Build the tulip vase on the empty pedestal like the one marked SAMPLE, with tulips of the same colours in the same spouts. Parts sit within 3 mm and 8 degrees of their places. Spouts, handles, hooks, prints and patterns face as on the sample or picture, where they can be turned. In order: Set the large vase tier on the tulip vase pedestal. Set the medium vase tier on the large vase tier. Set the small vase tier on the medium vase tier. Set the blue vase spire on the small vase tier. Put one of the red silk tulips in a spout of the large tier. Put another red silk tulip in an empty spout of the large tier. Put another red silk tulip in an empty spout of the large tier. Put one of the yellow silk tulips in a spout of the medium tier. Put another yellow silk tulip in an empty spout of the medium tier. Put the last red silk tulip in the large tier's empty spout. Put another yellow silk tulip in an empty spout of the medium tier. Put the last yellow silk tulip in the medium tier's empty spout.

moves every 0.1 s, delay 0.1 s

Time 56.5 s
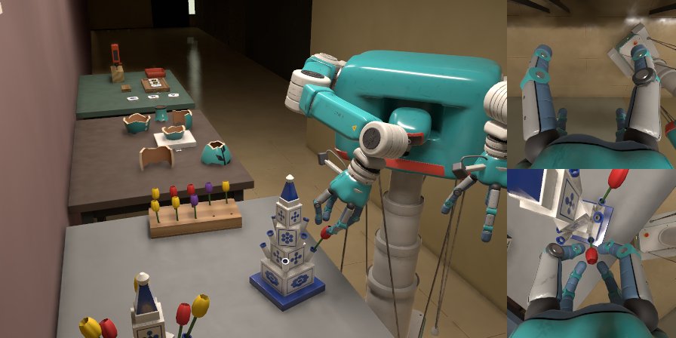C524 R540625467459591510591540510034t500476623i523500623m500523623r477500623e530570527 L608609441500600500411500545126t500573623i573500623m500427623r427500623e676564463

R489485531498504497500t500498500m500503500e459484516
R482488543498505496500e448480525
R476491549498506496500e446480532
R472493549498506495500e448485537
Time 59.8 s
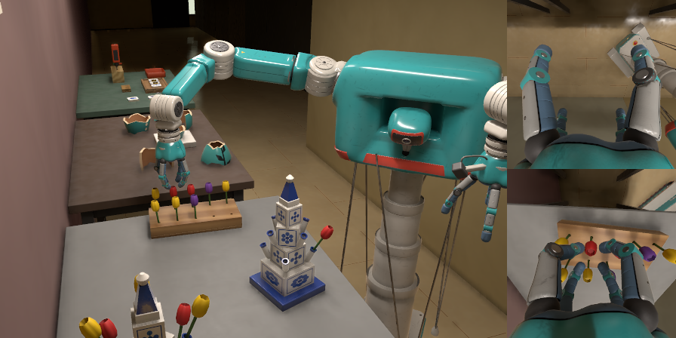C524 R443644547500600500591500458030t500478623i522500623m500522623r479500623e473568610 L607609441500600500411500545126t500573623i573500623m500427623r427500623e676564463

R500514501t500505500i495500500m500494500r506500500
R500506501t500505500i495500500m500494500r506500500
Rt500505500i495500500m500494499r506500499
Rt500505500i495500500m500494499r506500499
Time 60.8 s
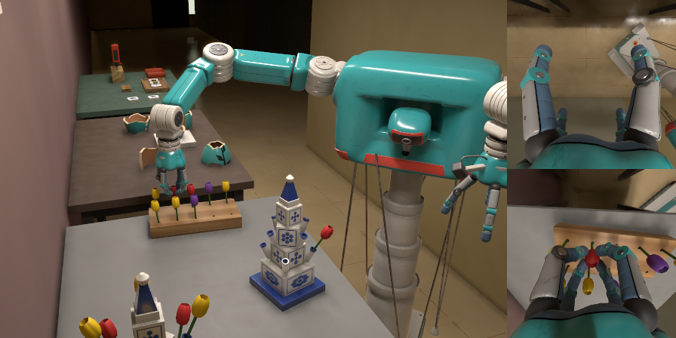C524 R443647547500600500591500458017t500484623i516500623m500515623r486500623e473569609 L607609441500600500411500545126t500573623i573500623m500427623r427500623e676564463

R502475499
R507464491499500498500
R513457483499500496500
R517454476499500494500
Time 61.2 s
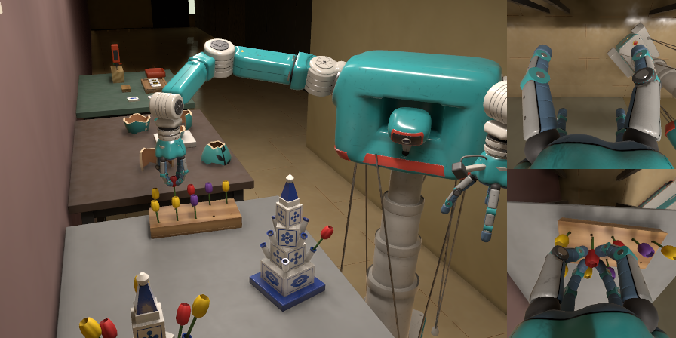C524 R445635545502600499591498458017t500484623i516500623m500515623r486500623e473565609 L607609441500600500411500545126t500573623i573500623m500427623r427500623e676564463

R519456471499500493500
R523462466499500493500
R526470462499500493500
R529479458499500493500e502498463
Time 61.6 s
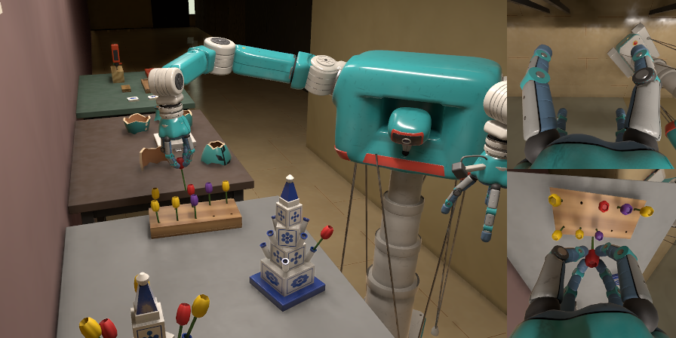C524 R454618531512599498590489458017t500484623i516500623m500515623r486500623e474563599 L607609441500600500411500545126t500573623i573500623m500427623r427500623e676564463

R530486456499500493500e505498463
R528491459498500494500i497500499r504500498
R525495463498500495500
R523498466499500495500
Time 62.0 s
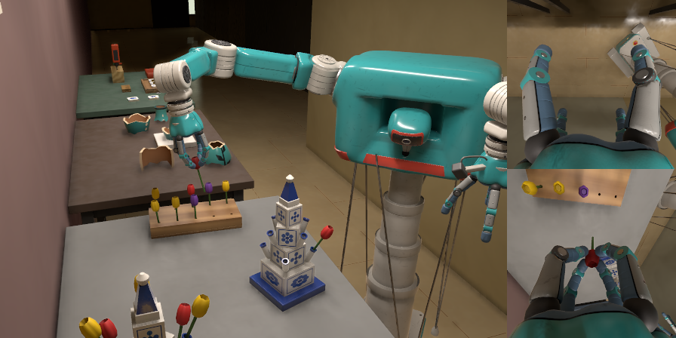C524 R466613513521598496588479458017t500484623i516500623m500515623r486500623e476563583 L608609441500600500411500545126t500573623i573500623m500427623r427500623e676564463

R524499466499500495500
R527500462499500495500
R529501457499500494500
R531502454498500494500
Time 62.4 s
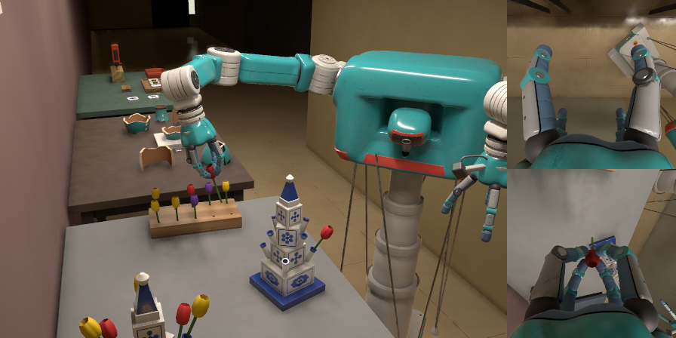C524 R477613497529596496587472459017t500484623i516500623m500515623r486500623e481567567 L607609441500600500411500545126t500573623i573500623m500427623r427500623e676564463

R531504454498500494500e526507455
R530508457499500494500e531509455
R527510462499500495500e534511459
R520512474499500496500e527511470
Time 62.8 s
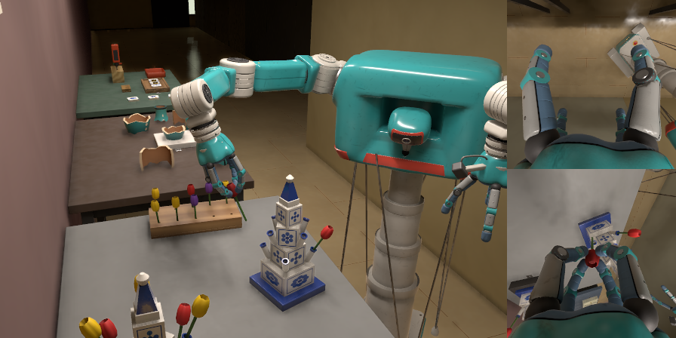C524 R491616478537593494584464459017t500484623i516500623m500515623r486500623e494571548 L608608441500600500411500545126t500573623i573500623m500427623r427500623e676563463

R512509486e516507483
R505503495
hold
hold
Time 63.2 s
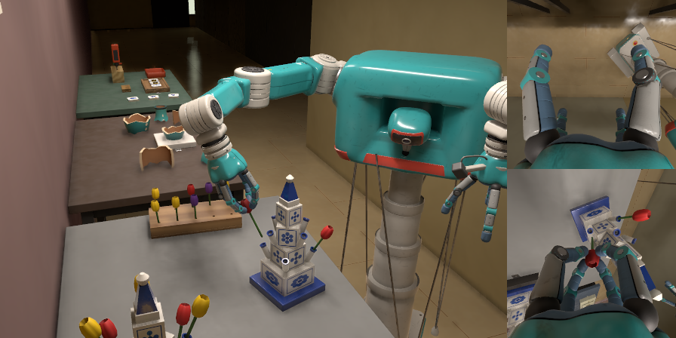C524 R495619472540592494583461459017t500484623i516500623m500515623r486500623e499572544 L607608441500600500411500545126t500573623i573500623m500427623r427500623e676564463

R500499500
hold
hold
R500501504
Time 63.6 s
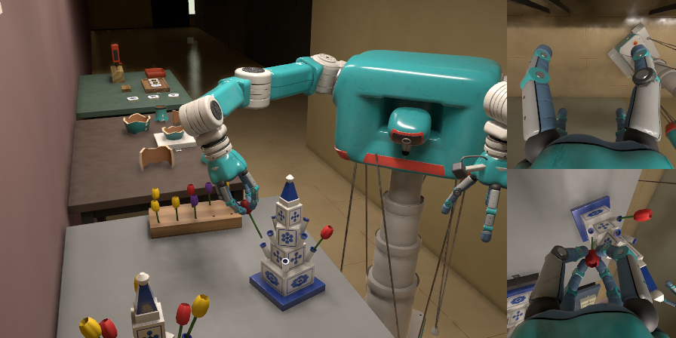C524 R495620472540592494583461459017t500484623i516500623m500515623r486500623e499573544 L607609441500600500411500545126t500573623i573500623m500427623r427500623e676564463

R499505505501499501500
R500507504
R503507501501500501500
R505508500
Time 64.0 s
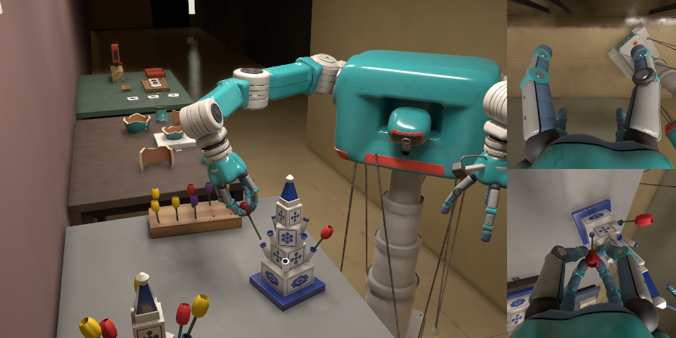C524 R495622473539592495583463460017t500484623i516500623m500515623r486500623e498574545 L607609441500600500411500545126t500573623i573500623m500427623r427500623e676564463

R506510500
R505511500
R506510500
R505508500
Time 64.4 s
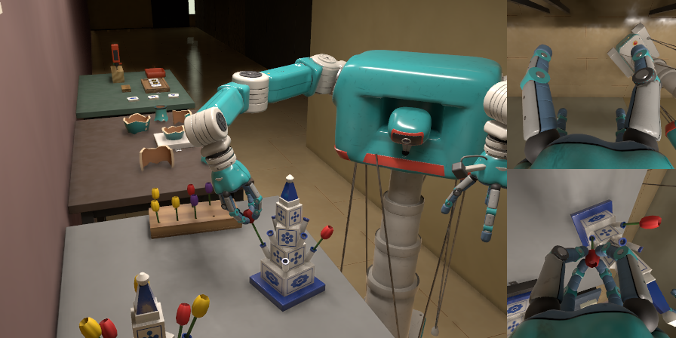C524 R497627473538592495584463459017t500484623i516500623m500515623r486500623e497576545 L607609441500600500411500545126t500573623i573500623m500427623r427500623e676564463

R504507500
hold
hold
hold
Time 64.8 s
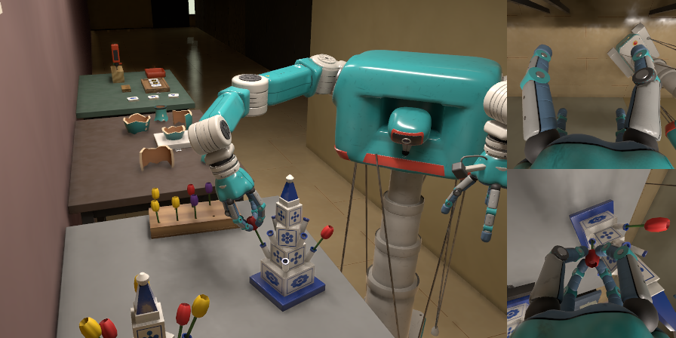C524 R499630472538592495584463459017t500484623i516500623m500515623r486500623e497578545 L607609441500600500411500545126t500573623i573500623m500427623r427500623e676564463

R501499501i497499499m501497499r502499499
Rt500501500i499500500m500499500r501500500
Rt500499500i501500500m500501500r499500500
R499496501t500498500i502500500m500502500r498500500
R497491502t500496500i504500500m500503500r497500500
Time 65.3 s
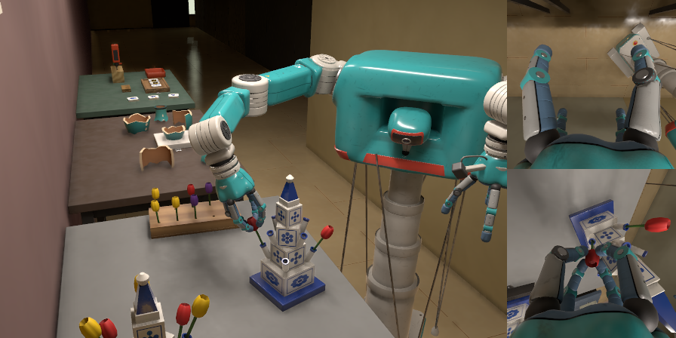C524 R499630472538592495584463459019t500484623i517500623m500516624r485500624e497578545 L607609441500600500411500545126t500573623i573500623m500427623r427500623e676564463

R495486503t500495500i505500500m500504500r496500500
R489484507500500501500t500492500i508500500m500509500r490500500
R481485513500500502500i506500500
R472491523501500504500r493500500
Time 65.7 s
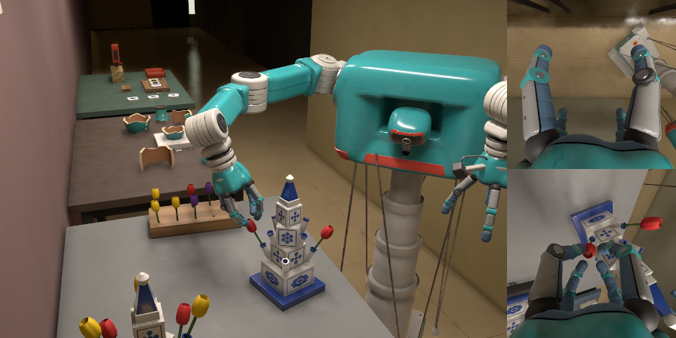C524 R495625474538593495584464459032t500477623i523500623m500522624r479500623e495575547 L608609441500600500411500545126t500573623i573500623m500427623r427500623e676564463

R465498531501500507500e475492529
R462503536501500508500e474494534
R461503538501500507500e477496534
R461503537501500507500e481496532
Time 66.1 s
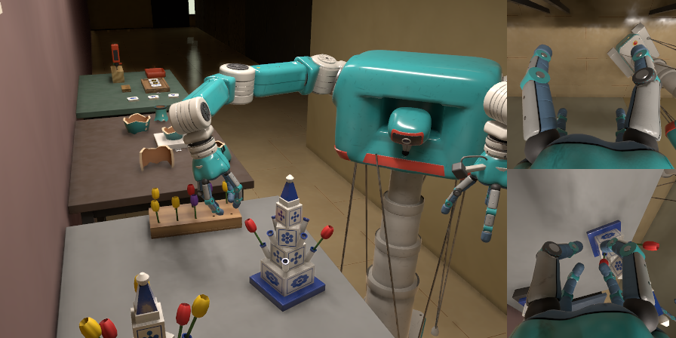C524 R479625487529596496587473459038t500474623i526500623m500526624r474500623e485572560 L607609441500600500411500545126t500573623i573500623m500427623r427500623e676564463

R461503536501500507500e484496529
R461503537501500508500e486495530
R461503537501500508500
R461504537501500508500
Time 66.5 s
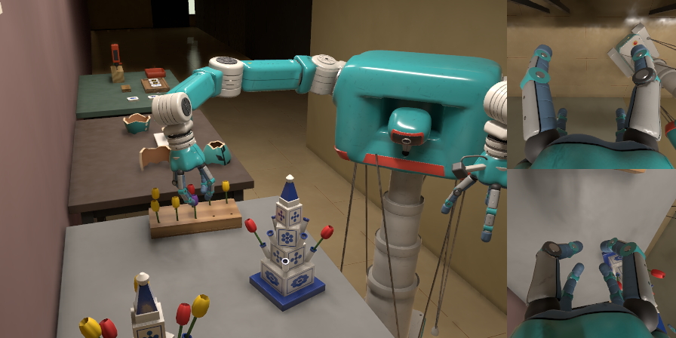C524 R462627502518598497589483458038t500474623i526500623m500526624r474500623e478570573 L607609441500600500411500545126t500573623i573500623m500427623r427500623e676564463

R461505536501500507500
R461506536501500507500
R462508535501500507500
R466514532501500507500
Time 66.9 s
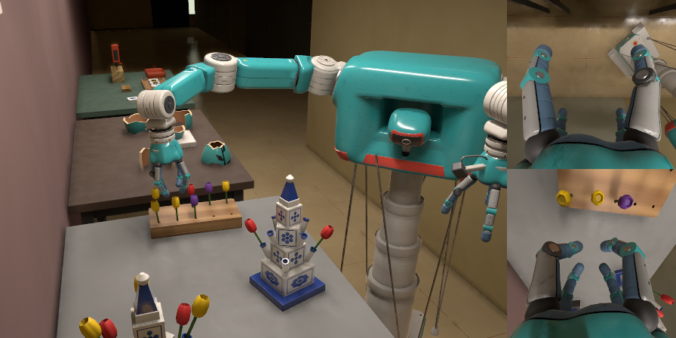C524 R444630518507600499591493458038t500474623i526500623m500526624r474500623e475571583 L607609441500600500411500545126t500573623i573500623m500427623r427500623e676564463

R472518526501500506500e497503512
R484518516
R494515507
R499509502
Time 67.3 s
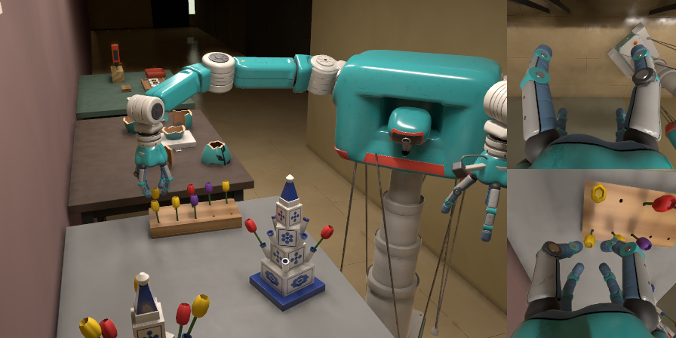C524 R434638527501600500591499458038t500474623i526500623m500526624r474500623e474573586 L607609441500600500411500545126t500573623i573500623m500427623r427500623e676564463

hold
hold
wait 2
R500504500500501501500t500504500i496500500m500495500r505500500
R500511500t500505500i495500500m500494500r506500500
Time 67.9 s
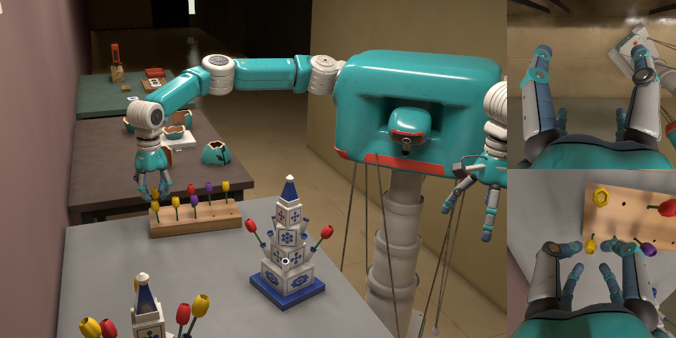C524 R434639527501600500591499458038t500474623i526500623m500526624r474500623e474574586 L607609441500600500411500545126t500573623i573500623m500427623r427500623e676564463

R500516500t500505500i495500500m500494500r506500500
R500516500t500505500i495500500m500494499r506500499
R500511501t500505500i495500500m500494500r506500500
R500505501t500505500i495500500m500494500r506500500
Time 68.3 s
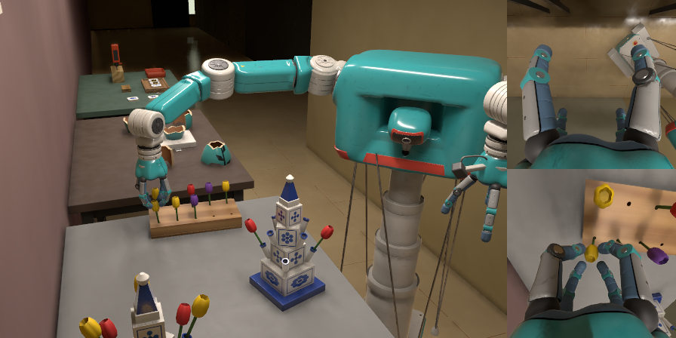C524 R434647526500600500590500457025t500481623i520500623m500519623r481500623e474577585 L607609441500600500411500545126t500573623i573500623m500427623r427500623e676564463

Rt500505500i495500500m500495500r505500500
R501499501t500505500i495500500r506500500
Rt500503499i496500498m500495498r505500498
Rt500502498i495500497m500494497r505500497
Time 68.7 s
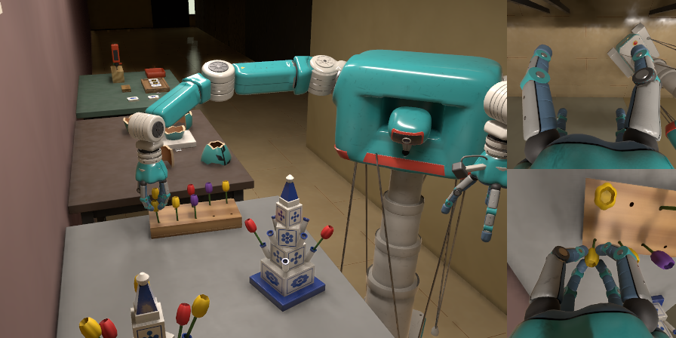C524 R434647526500600500590500457018t500485624i517500624m500516624r485500624e474578585 L608609441500600500411500545126t500573623i573500623m500427623r427500623e676564463

hold
R500496501i496500498
R501491501m500496498r504500498
R501485501
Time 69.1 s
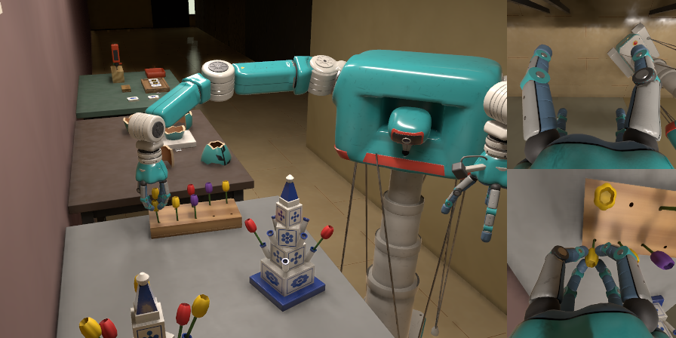C524 R434647527500600500590500457017t500485623i516500623m500515623r485500623e474577585 L607609441500600500411500545126t500573623i573500623m500427623r427500623e676564463

R502480500499500500500
R510476495498500500500
R521475489497500498500
R532475483496500497500
